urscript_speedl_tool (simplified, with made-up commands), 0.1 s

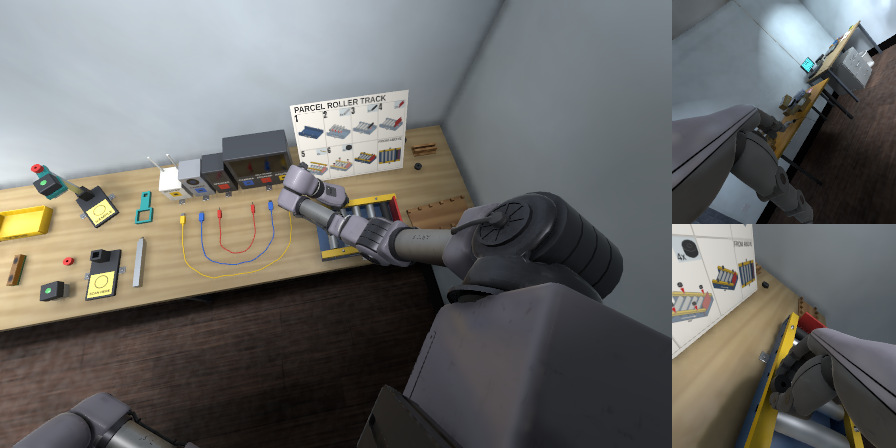R -6 846 426, 1 100 0, 100 0 7, 22, tips 15 27 124, 22 63 125, 5 65 125, -12 43 56, -28 40 51. L -487 627 -348, 4 89 -45, 36 41 84, 96, tips 15 12 123, 26 -105 124, 5 -106 125, -16 -106 122, -40 -102 103. Base. Head -60 68. Camera 924, 0 93 38, 100 0 0

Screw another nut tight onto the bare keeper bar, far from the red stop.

right: speedl(in_tool([0.000, 0.000, 0.000, 0.00, 0.00, -0.26]), a=5)
right: rq_move(201)
right: set_thumb([0.000, -0.041, 0.001])
right: set_index([0.000, 0.031, 0.011])
right: set_middle([0.000, 0.021, 0.002])
right: set_ring([0.000, 0.000, 0.000])
right: set_little([0.000, 0.000, 0.000])
left: speedl(in_tool([0.000, 0.000, 0.000, 0.00, 0.00, 0.00]), a=5)
left: rq_move(0)
left: set_thumb([0.000, 0.000, 0.000])
left: set_index([0.000, 0.000, 0.000])
left: set_middle([0.000, 0.000, 0.000])
left: set_ring([0.000, 0.000, 0.000])
left: set_little([0.000, 0.000, 0.000])
set_base([0.000, 0.000, 0.00])
set_head([0.00, 0.00])
